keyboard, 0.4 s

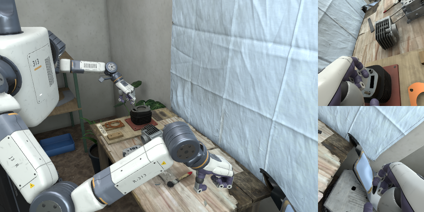R 146 510 553, 4 100 1, 91 -5 41, 22, tips 16 21 107, 17 73 108, 6 44 74, -10 40 66, -22 39 60. L -183 627 1365, 8 100 1, -83 6 55, 29, tips 16 -17 107, 16 -77 107, 7 -43 74, -10 -40 66, -21 -39 59. Base. Camera 764, 0 42 91, 100 0 0

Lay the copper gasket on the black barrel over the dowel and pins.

L> a27 r3 s13 k1 q15 j1
